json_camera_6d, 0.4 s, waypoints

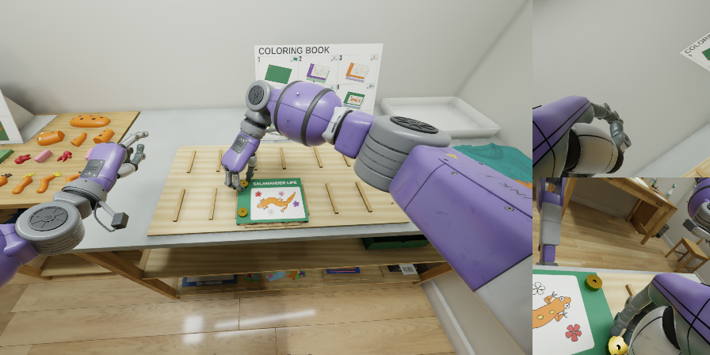R -62 14 535, 0 65 76, -67 56 -48, 17, tips 14 31 124, 24 62 126, 7 62 125, -10 40 63. L -320 -46 491, 3 -14 99, -3 99 14, 0, tips 33 -78 95, 29 -110 121, 5 -40 64, -10 -38 59. Base. Head -3 49. Camera 457, 0 -65 -76
{"right": {"position": [-0.062, 0.014, 0.535], "rotation": [0.738, 0.514, -0.437, -0.675, 0.559, -0.482], "gripper": 0.017, "thumb": [0.014, 0.031, 0.124], "index": [0.024, 0.062, 0.126], "middle": [0.007, 0.062, 0.125], "ring": [-0.010, 0.040, 0.063]}, "left": {"position": [-0.320, -0.046, 0.491], "rotation": [0.999, 0.036, -0.027, -0.031, 0.990, 0.138], "gripper": 0.000, "thumb": [0.033, -0.078, 0.095], "index": [0.029, -0.110, 0.121], "middle": [0.005, -0.040, 0.064], "ring": [-0.010, -0.038, 0.059]}, "base": [0.000, 0.000, 0.000], "head": [-0.060, 0.862]}

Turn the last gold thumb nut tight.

{"right": {"position": [-0.063, 0.014, 0.534], "rotation": [0.099, 0.757, -0.646, -0.995, 0.076, -0.063], "gripper": 0.002, "thumb": [0.017, 0.042, 0.121], "index": [0.022, 0.055, 0.123], "middle": [0.006, 0.057, 0.123], "ring": [-0.010, 0.040, 0.059]}, "left": {"position": [-0.320, -0.046, 0.491], "rotation": [0.999, 0.036, -0.027, -0.032, 0.990, 0.138], "gripper": 0.000, "thumb": [0.032, -0.078, 0.095], "index": [0.029, -0.110, 0.121], "middle": [0.005, -0.040, 0.064], "ring": [-0.010, -0.038, 0.059]}, "base": [0.000, 0.000, 0.000], "head": [-0.062, 0.862]}
